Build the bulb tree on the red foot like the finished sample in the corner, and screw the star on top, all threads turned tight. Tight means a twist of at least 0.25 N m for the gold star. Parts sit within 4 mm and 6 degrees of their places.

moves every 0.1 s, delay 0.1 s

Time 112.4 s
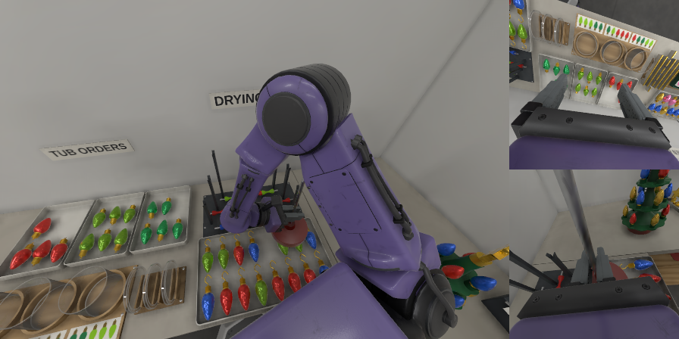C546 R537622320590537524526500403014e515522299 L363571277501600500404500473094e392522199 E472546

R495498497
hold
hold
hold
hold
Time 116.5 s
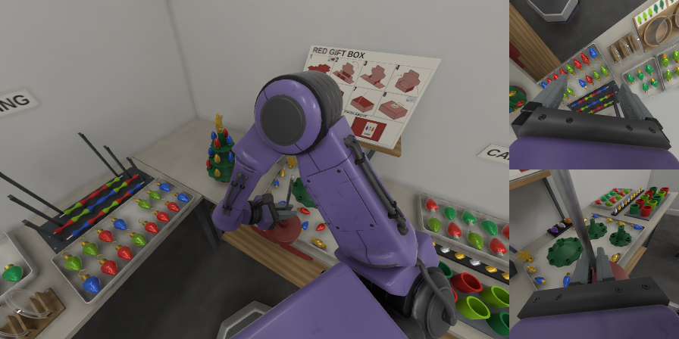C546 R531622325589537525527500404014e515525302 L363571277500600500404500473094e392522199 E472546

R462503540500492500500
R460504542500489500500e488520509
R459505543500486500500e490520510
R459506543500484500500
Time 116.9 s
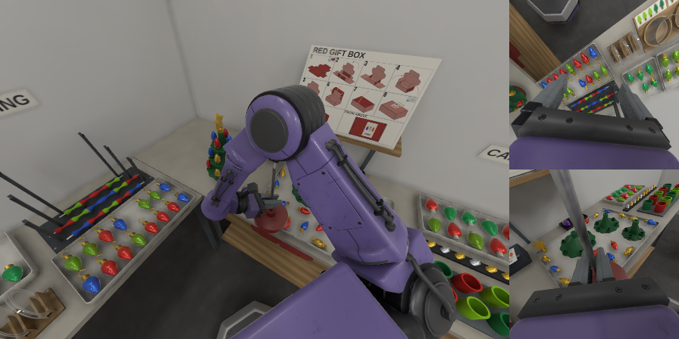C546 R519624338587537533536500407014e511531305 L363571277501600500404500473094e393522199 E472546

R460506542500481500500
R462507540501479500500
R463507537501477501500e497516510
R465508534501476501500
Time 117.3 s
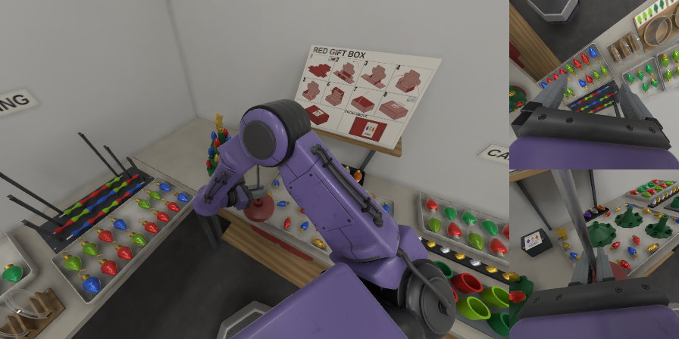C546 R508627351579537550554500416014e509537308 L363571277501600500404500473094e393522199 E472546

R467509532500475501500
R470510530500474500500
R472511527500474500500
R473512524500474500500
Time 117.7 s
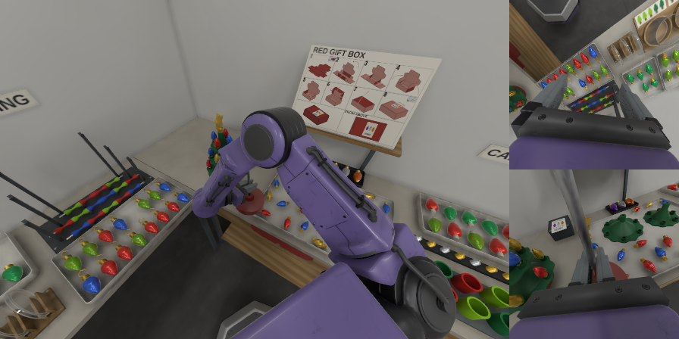C546 R500630359565537566571500430014e509540310 L363571277501600500404500473094e393522199 E472546

R475514521500474501500e506510511
R477515518500475501500e507510512
R480516514500477501500
R484515510500481500500
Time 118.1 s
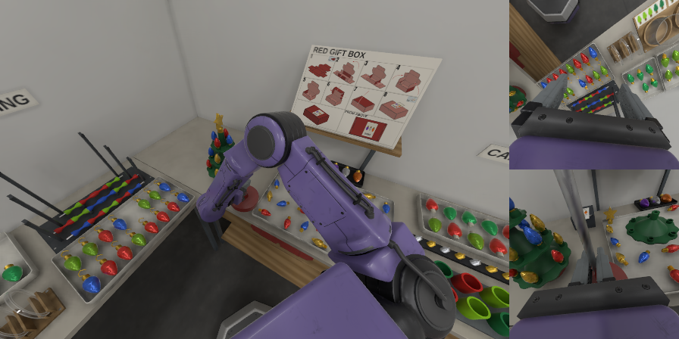C546 R492636367544537582588500453014e511544314 L363571277501600500404501473094e393521199 E472546

R489514506500486500500
R493511502500490500500
R496507500
R498504499
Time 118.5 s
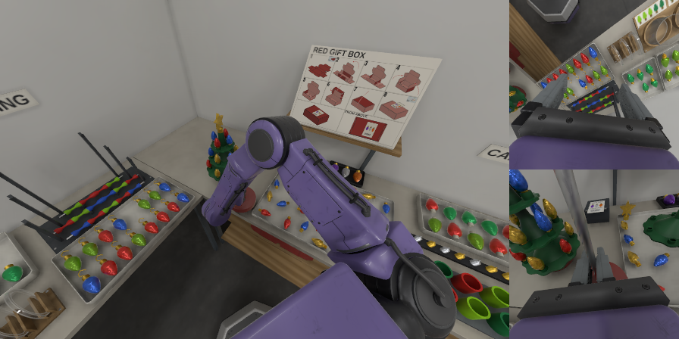C546 R489641369533537587594500465014e511546316 L363571277501600500404501473094e393522199 E472546

hold
hold
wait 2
R500498499
R499500499
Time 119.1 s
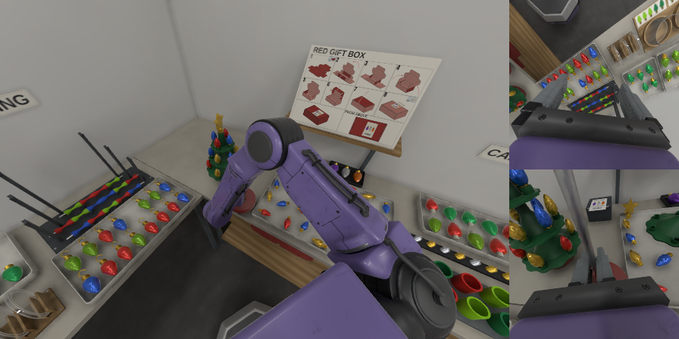C546 R489642369532537587594500465014e511547316 L363571277501600500404501473094e393522199 E472546

R499502499
R499504499
R500505499
R500505498
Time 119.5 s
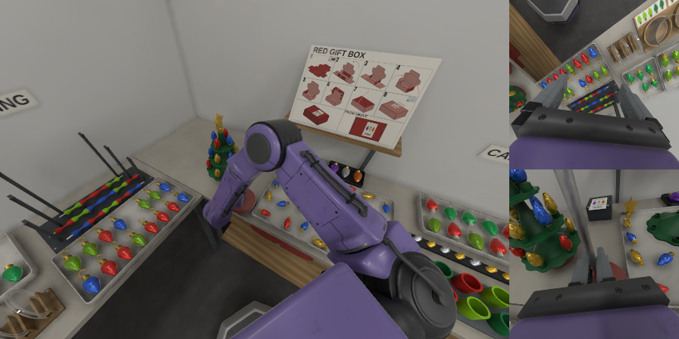C546 R488643369532537587594500465014e510548316 L363571277501600500404501473094e393522199 E472546

R501505498
R500505498
R500505499
R500505499
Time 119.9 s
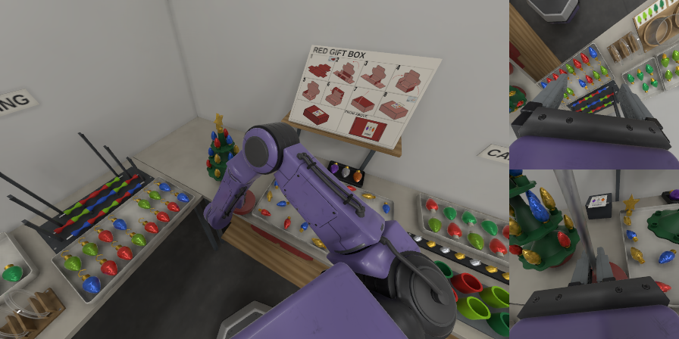C546 R488646369532537587594500465014e509550316 L363571277501600500404500473094e393521199 E472546

R500504499
R500504498e501506503
R500503498e501505503
hold
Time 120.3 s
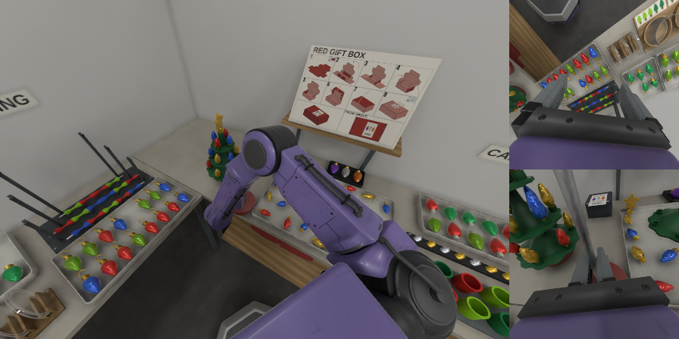C546 R488647370532537587594500466014e509552317 L363571277501600500404501473094e393522199 E472546

R500497498
hold
R501497497
hold
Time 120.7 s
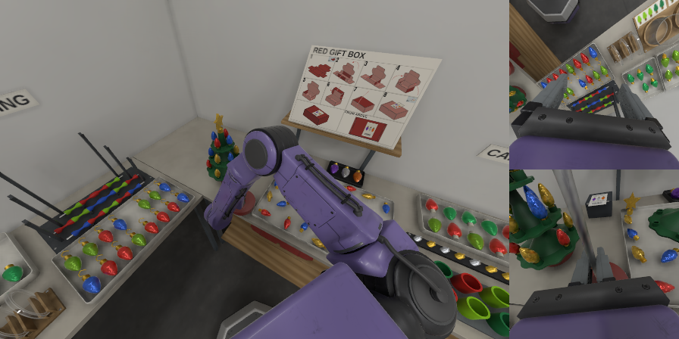C546 R488647369532537587594500466014e509552317 L363571277501600500404501473094e393522198 E472546

hold
hold
R500498498
R500501499500500500536
hold
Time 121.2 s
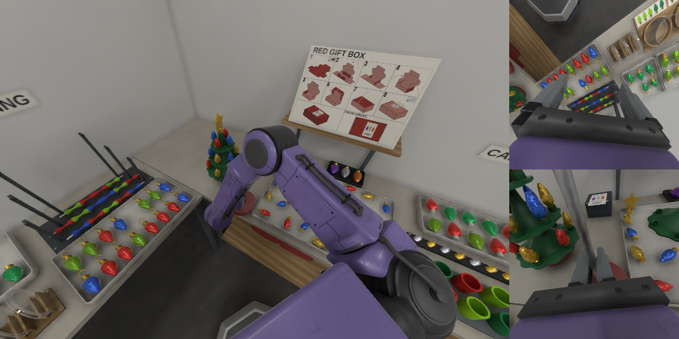C546 R488647369532537587594500466014e509552317 L363571277501600500404501473094e392522199 E472546

hold
hold
R500501499500500500494
R498496495
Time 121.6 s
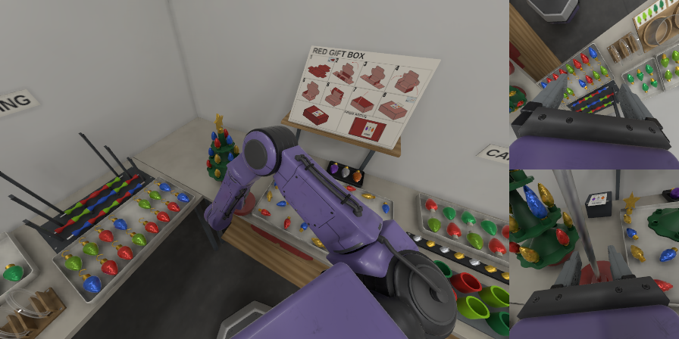C546 R488647369532537587594500466050e509552317 L363571277501600500404501473094e392522199 E472546

R496487487
R493473474
R492459462499502501500
R497448455497505502500
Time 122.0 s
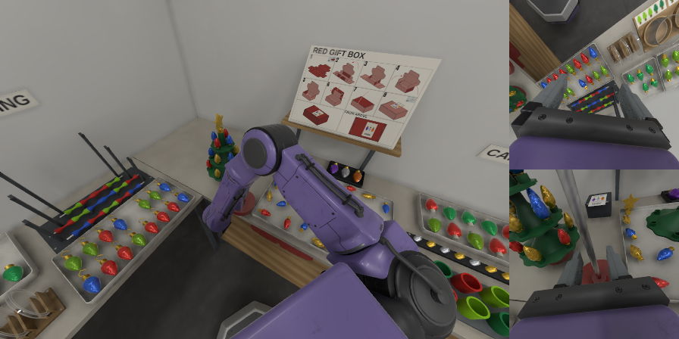C546 R487643365532537587594500466044e508546314 L363571277501600500404501473094e392522199 E472546

R508441456495509504500e519444478
R527443466493514506500e535444486
R545449480492519507500e550448495
R561460496491523508500e559458502
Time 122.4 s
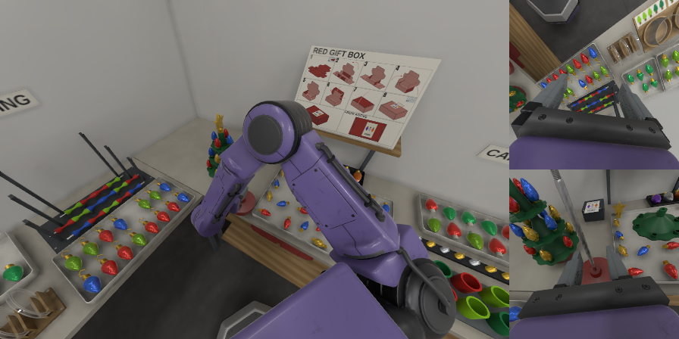C546 R490626353538543582590502457044e516530309 L363571277501600500404501473094e393522199 E472546

R570470507491526508500e563468507
R575479516492527507500e562478510
R576486521493528505500e558487511
R577492525494528503500e551495512
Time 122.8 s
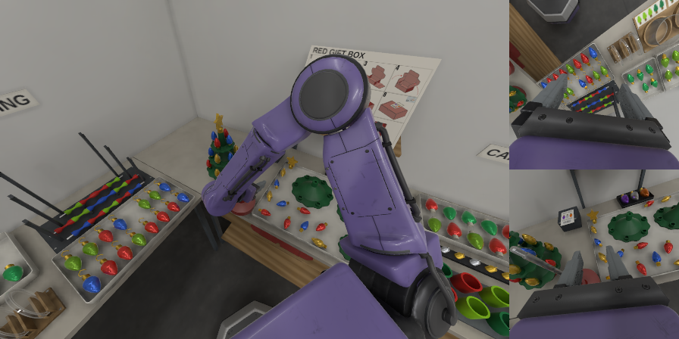C546 R510617355553553566576505436044e535521311 L363571277501600500404501473094e392522199 E472546

R577497528495528501500e545501512
R577501530496528500500e538506514
R577505532498527499500e532511515
R575510533499527497500e525516518
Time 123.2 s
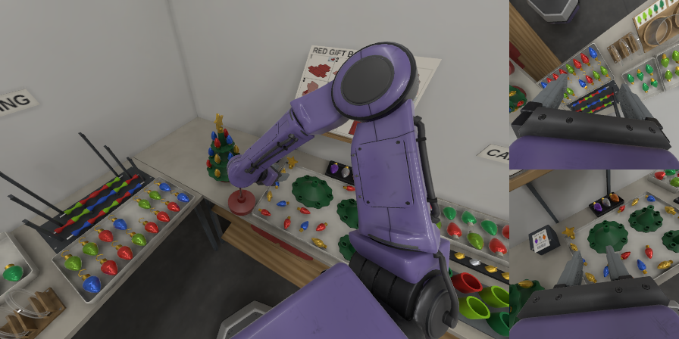C546 R530615362566557548558502418044e545521314 L363571277501600500404501473094e392522199 E472546

R574515533500526496500e519522520
R571523532501524494500e512529524
R567531531501522494500e506536527
R555541526502517494500e500541528
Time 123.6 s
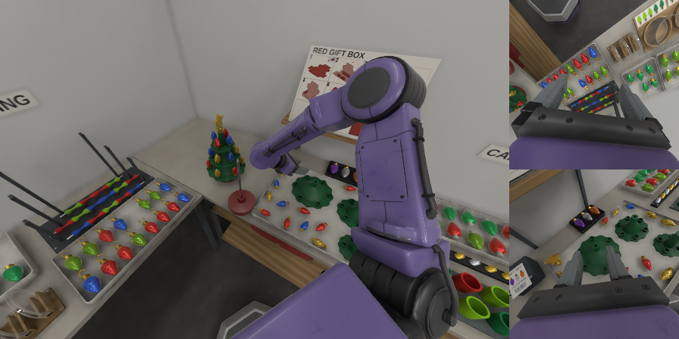C546 R555620373580555525530500405044e553529322 L363571277501600500404501473094e392522199 E472546

R541547519501513495500e496543526
R525544511e494538521
R513537506501504498500e494530515
R505525503
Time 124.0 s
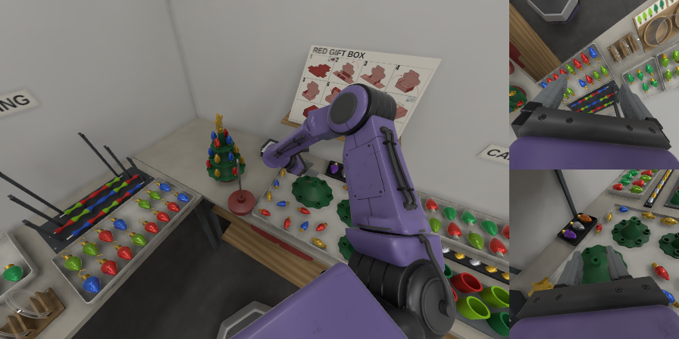C546 R567632378585551514517499401044e552539327 L363571277500600500404500473094e392522199 E472546

R502516501
hold
hold
hold
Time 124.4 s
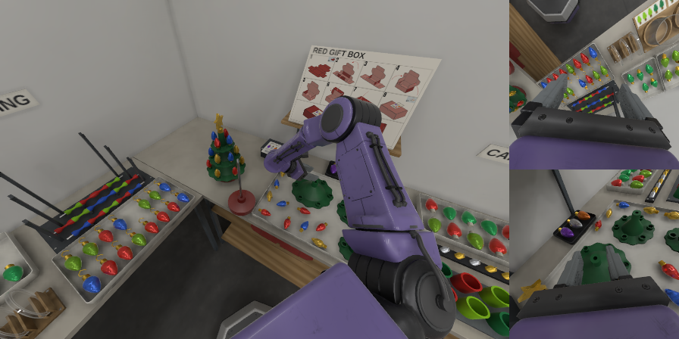C546 R569638379586550513515500401044e550544330 L363571277501600500404501473094e392522199 E472546

hold
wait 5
R506513503
R511525505
R516535506
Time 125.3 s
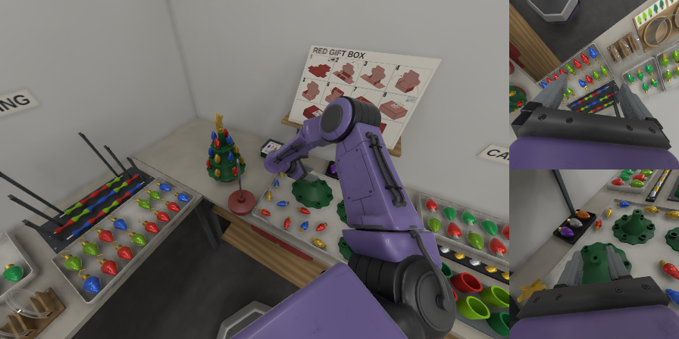C546 R569640380586550514516500401044e550546331 L363571277501600500404501473094e393522199 E472546

R517537505e504528509
R517534504
R515530502
R512524502
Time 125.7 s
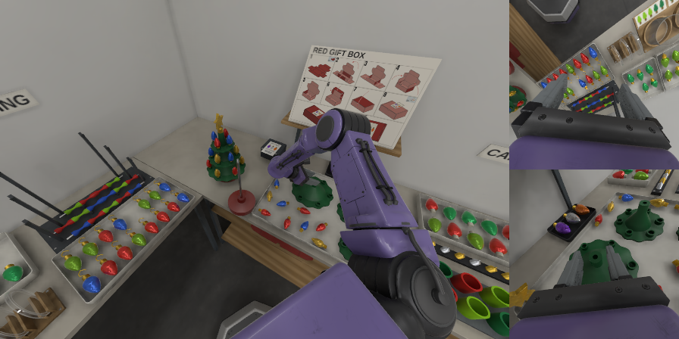C546 R574651381586550513515500401044e551555333 L363571277501600500404501473094e392522199 E472546

R509519501
R506513501
R504509501500499500493
hold
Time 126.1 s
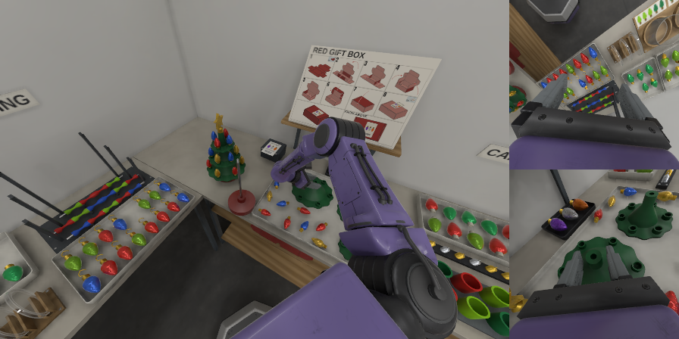C546 R577657381586550514516500401044e551559334 L363571277501600500404501473094e392522199 E472546

R501502500500500500493
hold
R500500500500500500493
hold
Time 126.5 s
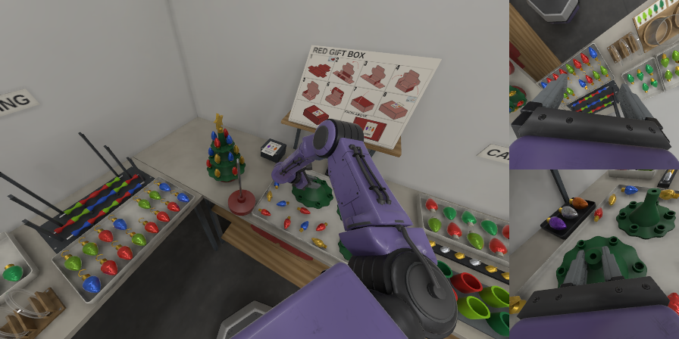C546 R577658382586550514516500401027e551559334 L363571277501600500404501473094e392522199 E472546

R500500500500500500493
hold
R500499500
R500492500500500500504
R500481500
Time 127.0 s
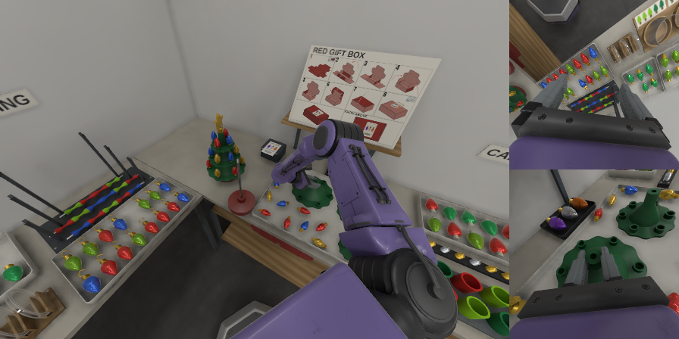C546 R577657381586550514516500401027e551559334 L363571277501600500404501473094e392522199 E472546

R499461500e511468492
R498442499500499500500e515455487
R496427498e518446481
R494419498500498500500e516443476
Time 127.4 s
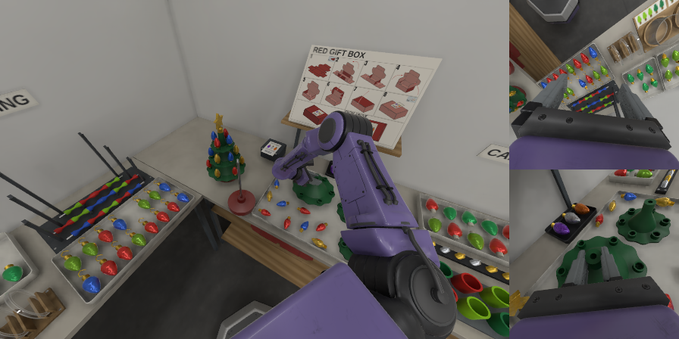C546 R577646381585550514517500401027e555547331 L363571277501600500404500473094e392521199 E472546

R489417497500496499500e514444471
R483417497500494499500e510446468
R474419495500492499500e506450466
R466422494501489499500e503453464
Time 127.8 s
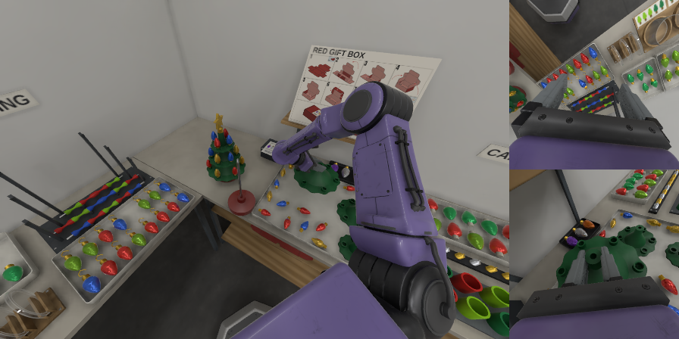C546 R574625381585551517520500402027e558534324 L363571277501600500404500473094e392521199 E472546

R457428492501486499500e499458464
R450434490500484499500e496463465
R442441489500481499500e493469468
R436448488500479500500e491474471
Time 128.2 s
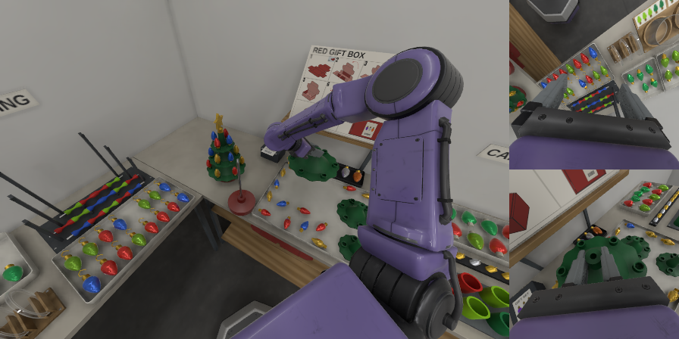C546 R561600379581550530535500406027e559519312 L363571277501600500404500473094e392522199 E472546

R431456487500477500500e489479475
R428462487501476500500e487483479
R425468486501476499500e485487483
R423473486500475499500
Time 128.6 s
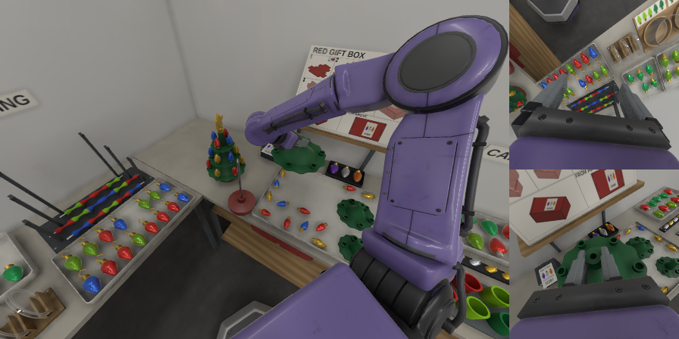C546 R543588376573551546553500415027e556514306 L363571277501600500404500473094e392522199 E472546

R422478486500474500500
R420483485500474500500
R420488485500473500500e481499497
R420492485500473500500e479502501
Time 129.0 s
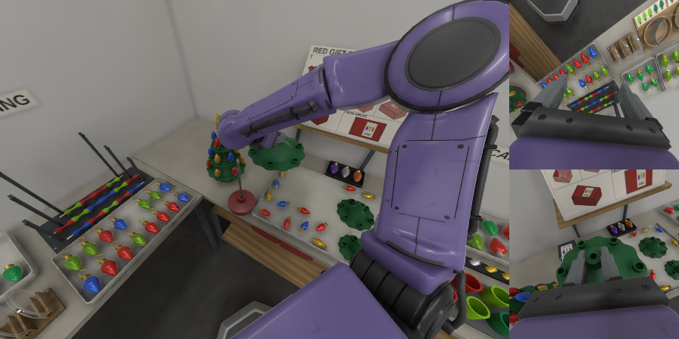C546 R517580371557550565575500434027e549511301 L363571277501600500404500473094e392522199 E472546

R424497486500475500500e480505505
R432501487500477500500e480506505
R447507490500482500500e482507506
R462510492500487500500e485507506
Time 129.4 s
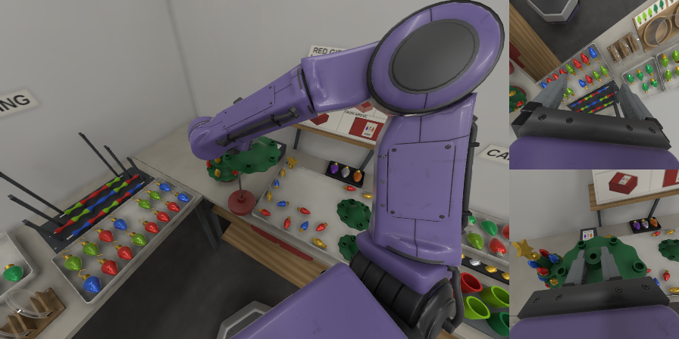C546 R495580367539550577590500456027e544512303 L363571277501600500404500473094e393522199 E472546

R478510495
R488508497
R496505499
hold
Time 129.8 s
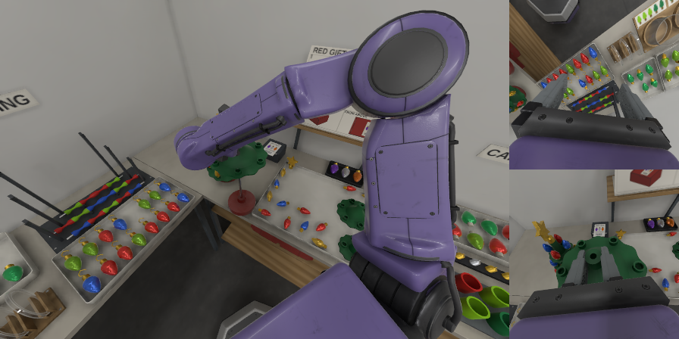C546 R487583365532550580593499463027e541514304 L363571277501600500404501473094e393522199 E472546

hold
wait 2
R500500500
R500501500500500501500
R500502500
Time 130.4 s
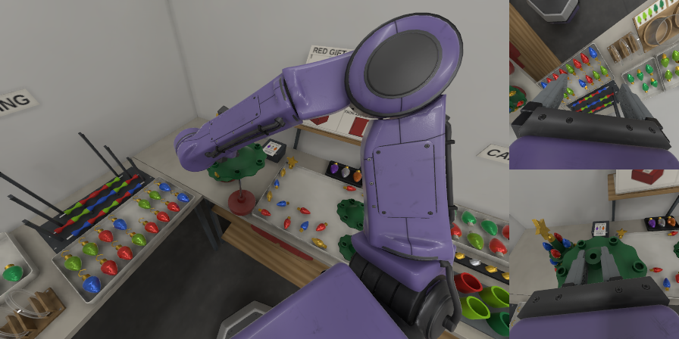C546 R487583366532550580593500464027e541514304 L363571277501600500404501473094e393522199 E472546

R500504500
R500506500
R500507500
R500507499
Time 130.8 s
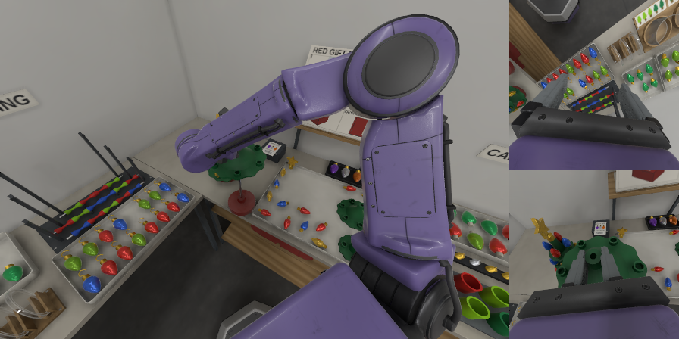C546 R487585366531551580593500464027e540514305 L363571277501600500404501473094e392522199 E472546

R500507499
R500507499
hold
hold
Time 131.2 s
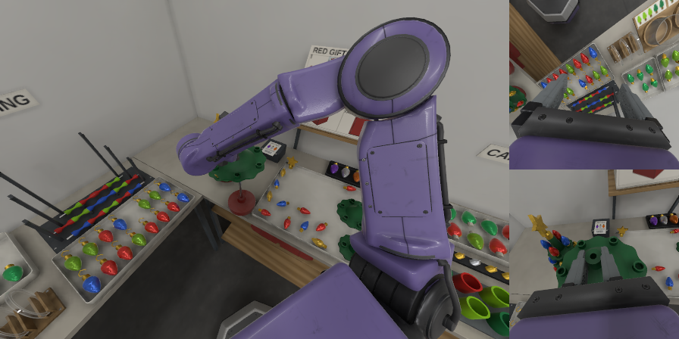C546 R487587366531551580593500464027e539515305 L363571277501600500404501473094e393522199 E472546

hold
hold
R500505499
R500512499
R501526500
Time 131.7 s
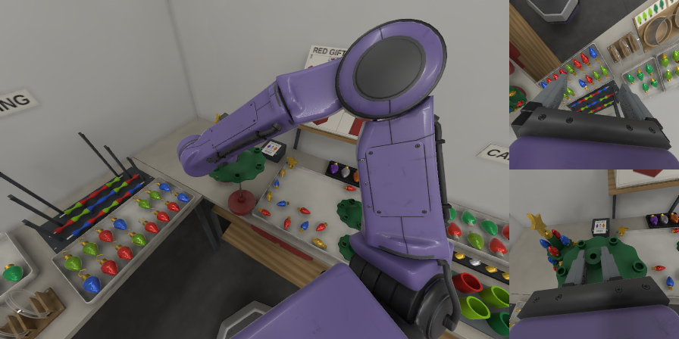C546 R487589366531551580593500463027e538515305 L363571277501600500404501473094e392522199 E472546

R500538500e485513511
R500548499500499500500e481518514
R501553499e478522516
R501556499e475524515
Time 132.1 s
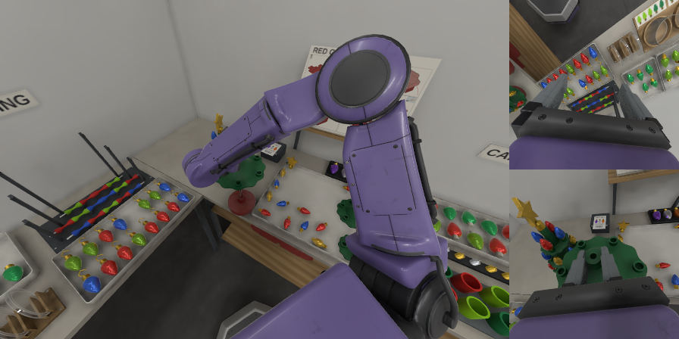C546 R487599366531550581593500464027e535518308 L363571277501600500404501473094e393522199 E472546

R501557500e474527515
R500557500e473529514
R500557500e474532514
R500557500e474534513
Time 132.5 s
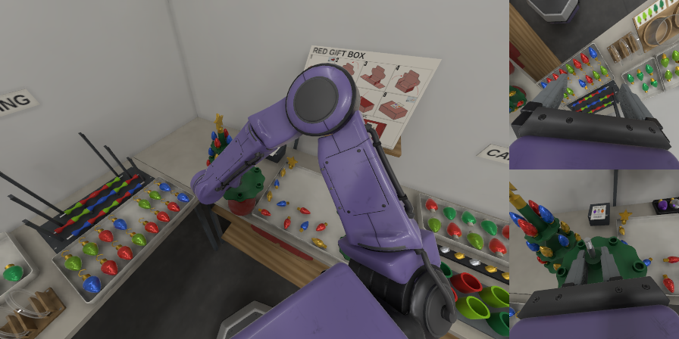C546 R487619366531550581593500464027e525528313 L363571277501600500404501473094e393522199 E472546

R500556500e475536512
R500555500e477536511
R500550499e479535509
R500541499
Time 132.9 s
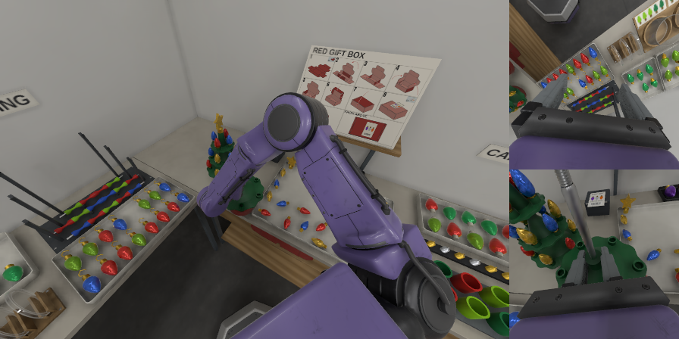C546 R487636366531550581593500464027e518539317 L363571277500600500404500473094e392522199 E472546

R500531499
R500520499
R500512499
hold
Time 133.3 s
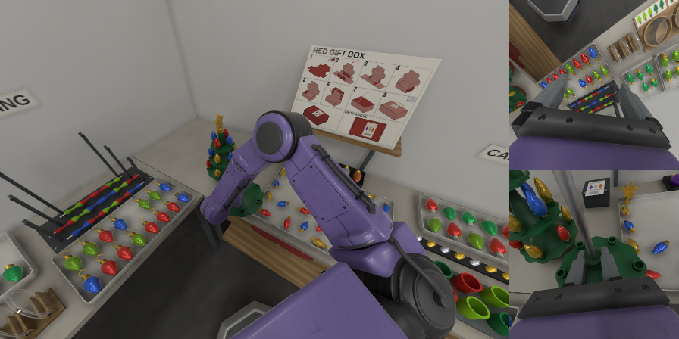C546 R487645366531550581593500464027e514545318 L363571277501600500404501473094e393522199 E472546

hold
hold
hold
R500499500500500500517
hold
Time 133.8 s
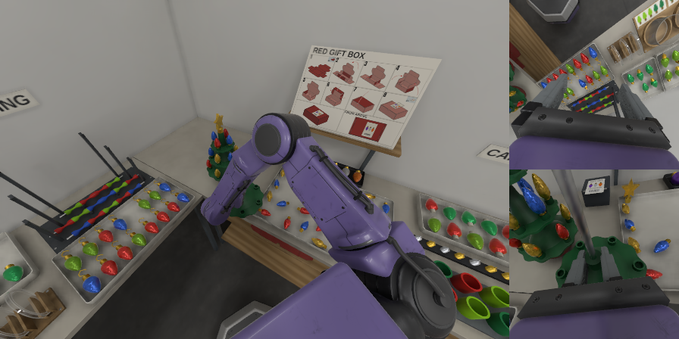C546 R487645366531551581593500464032e514546318 L363571277501600500404501473094e392522199 E472546

hold
hold
R500499499500500500496
R499494494
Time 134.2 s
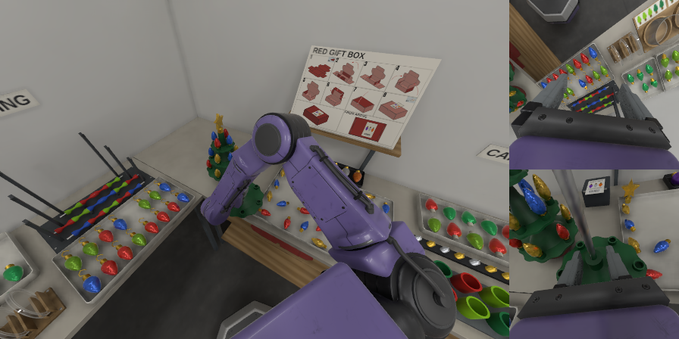C546 R487645366531551581593500464040e514546318 L363571277501600500404501473094e392522199 E472546

R497485487
R493469475500501500500e502475487
R493453463e506462480
R500442454498504501500e514451475
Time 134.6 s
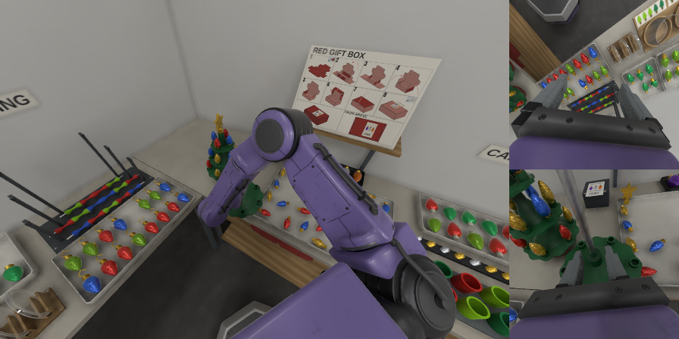C546 R485638360531551581593501464040e515539315 L363571277501600500404501473094e393522199 E472546

R513437449497506502500e524445472
R533441452495510504500e538443474
R551448458494513505500e552447478
R567460471492518507500e564456486
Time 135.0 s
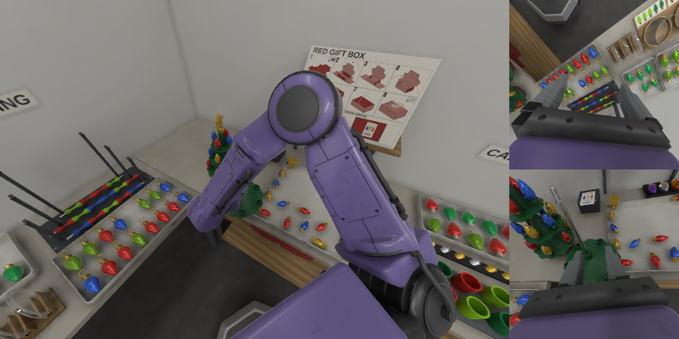C546 R492620346535555576590502457040e524523307 L363571277501600500404501473094e393522199 E472546

R577471485491522507500e573467493
R581485504491525507500e574482503
R581498520491525506500e571495510
R581509530492524505500e566506514
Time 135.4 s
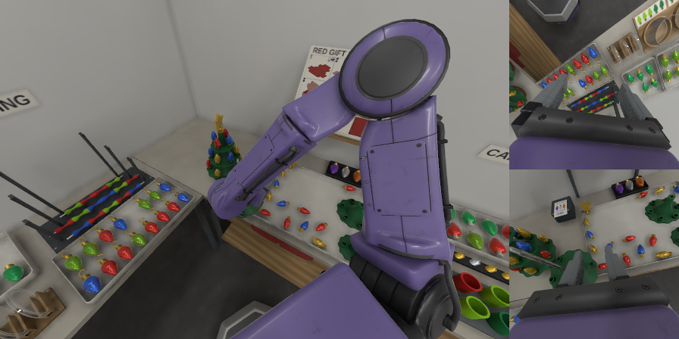C546 R515612344546564561578504438040e546515307 L363571277501600500404501473094e392522199 E472546

R581517533494522503500e561513515
R583525529495519502500e557517514
R584530523496517501500e554520512
R583537513497515501500e549521510
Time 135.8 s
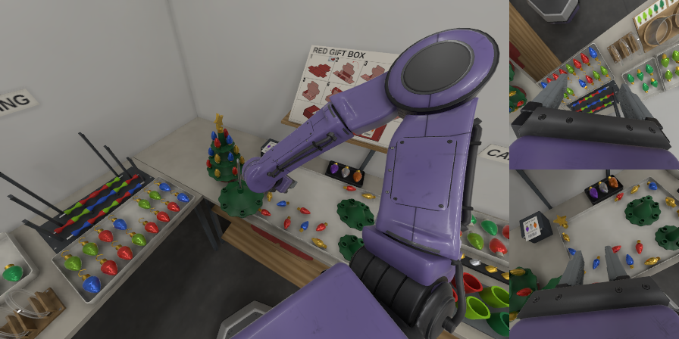C546 R540618353555569547563502422040e564519311 L363571277501600500404501473094e392522199 E472546

R581542501498513500500e543522508
R573545481498510500500e535519505
R564546462498508499500e527516504
R552549448499506499500e516518510
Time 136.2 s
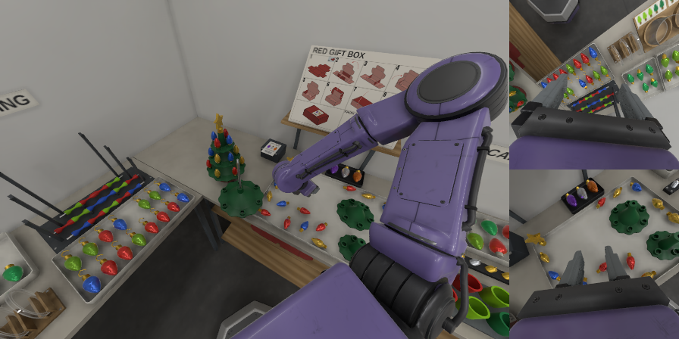C546 R562631351560571538553501415040e576525313 L363571277501600500404501473094e392522199 E472546

R543553443499505499500e505525519
R531557452e497536529
R521558465e492544534
R512552479
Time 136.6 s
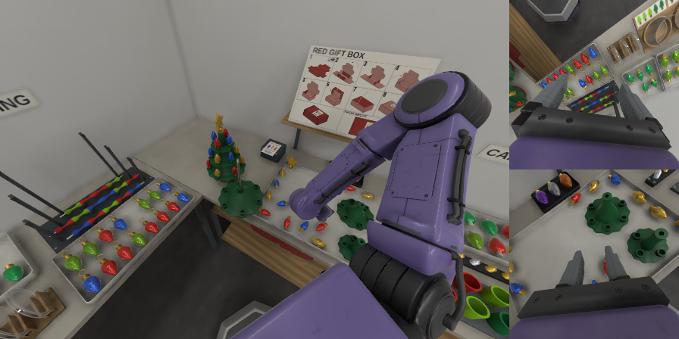C546 R574648336562570535550500413040e577534320 L363571277501600500404501473094e392522199 E472546

R506542488500501501500
R502528494
R500516497
hold
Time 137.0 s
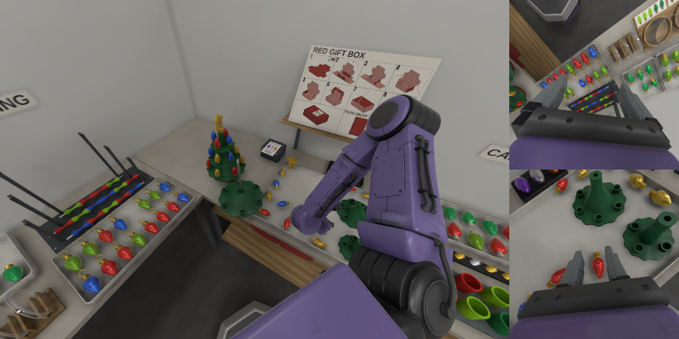C546 R575658333562570535549500413040e575543326 L363571277501600500404500473094e392522199 E472546

R500503500
hold
hold
hold
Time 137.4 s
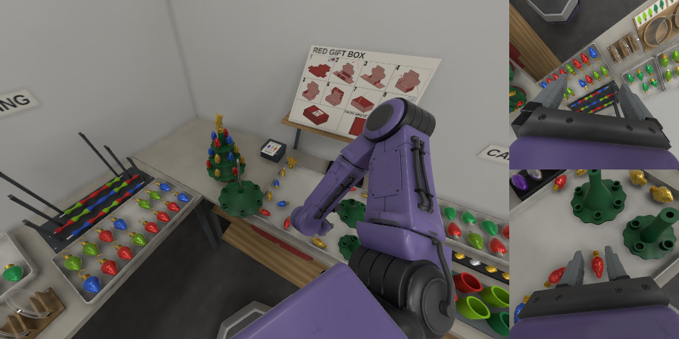C546 R575659333562571535549500413040e574545327 L363571277501600500404501473094e392522199 E472546

R500506500
R500513500499501500500
R500519500e497519508
R500522500e496522509
R500520500e496521508
